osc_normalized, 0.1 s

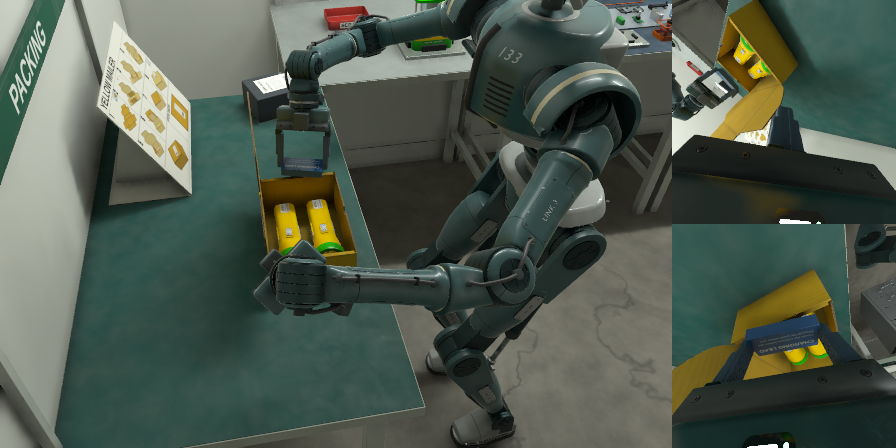R 481 -102 923, 12 41 -90, -96 29 0, 89. L 572 291 999, 8 -74 -67, 77 47 -43, 0. Base. Camera 607 987 1737, -13 -73 -67, -98 19 -1

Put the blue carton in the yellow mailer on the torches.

[0.020, 0.099, -0.005, 0.004, -0.009, 0.121, -0.58, 0.000, 0.000, 0.000, 0.000, 0.000, 0.000, 1.00, 0.000, 0.000, 0.000]
